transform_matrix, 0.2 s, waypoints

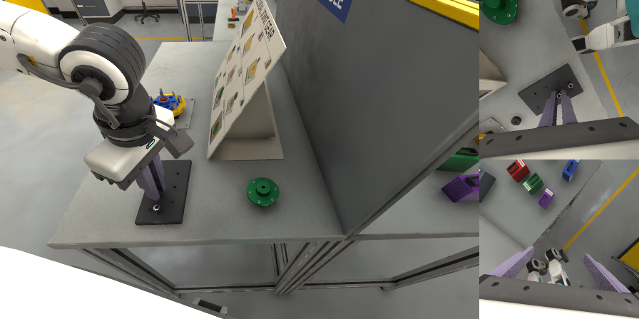R 310 -340 230, 0 0 -100, -64 -77 0, 128. L 312 242 37, 1 14 -99, -100 9 0, 11. Base. Head 15 49. Camera 145 21 387, 63 17 -76, 27 -96 0
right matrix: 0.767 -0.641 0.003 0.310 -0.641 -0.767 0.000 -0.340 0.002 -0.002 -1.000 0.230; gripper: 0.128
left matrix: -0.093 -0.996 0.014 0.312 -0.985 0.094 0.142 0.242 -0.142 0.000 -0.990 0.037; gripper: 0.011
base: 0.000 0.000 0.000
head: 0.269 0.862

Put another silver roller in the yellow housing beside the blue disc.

right matrix: 0.767 -0.641 0.003 0.310 -0.641 -0.767 0.000 -0.340 0.002 -0.002 -1.000 0.229
left matrix: -0.093 -0.996 0.014 0.312 -0.986 0.094 0.141 0.242 -0.142 -0.001 -0.990 0.040; gripper: 0.000
